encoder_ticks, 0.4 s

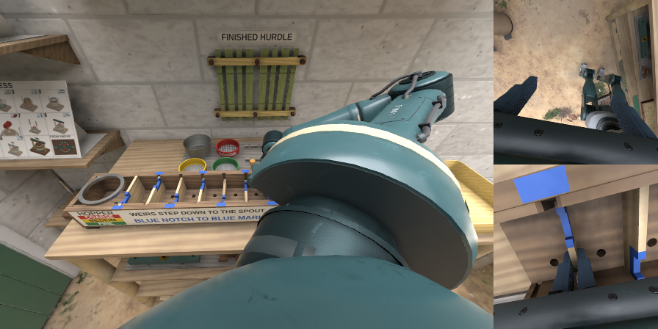R joints 72 110 -105 128 -106 61 -102, 215 -452 50, 1 0 -100, 84 54 1, 7. L joints 154 58 -115 99 -53 114 -138, 347 316 466, 0 0 -100, 0 -100 0, 110. Torso joints 448. Base. Head -59 42. Camera 72 -71 543, 38 -64 -67, -86 -51 0
2865,3305,856,3506,839,2741,891,7,3796,2711,735,3180,1443,3350,478,110,448,0,0,2048,1376,2526

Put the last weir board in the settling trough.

2865,3305,857,3507,839,2742,891,21,3796,2710,735,3179,1443,3350,478,110,448,0,0,2048,1376,2526
